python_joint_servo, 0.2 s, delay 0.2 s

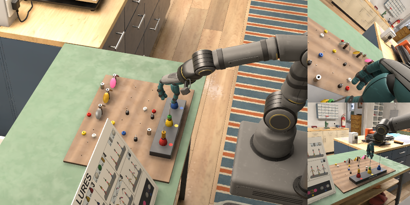R joints 1 -17 15 123 -24 45 50, 418 46 142, 0 0 -100, 92 -39 0, 22, tips 13 22 105, 20 57 105, 5 57 105. Torso joints 448. Base. Camera 215 1253 1232, 15 -72 -67, -97 -23 3
arm.servo_j([0.018, -0.291, 0.255, 2.151, -0.424, 0.787, 0.875])
arm.gripper.move(0.022)
arm.move_thumb(0.013, 0.022, 0.105)
arm.move_index(0.020, 0.057, 0.105)
arm.move_middle(0.005, 0.057, 0.105)
torso.move(0.448)
base.move(0.000, 0.000, 0.000)

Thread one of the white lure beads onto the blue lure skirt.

arm.servo_j([0.097, -0.035, 0.221, 2.019, -0.562, 0.689, 0.966])
arm.gripper.move(0.023)
arm.move_index(0.020, 0.056, 0.105)
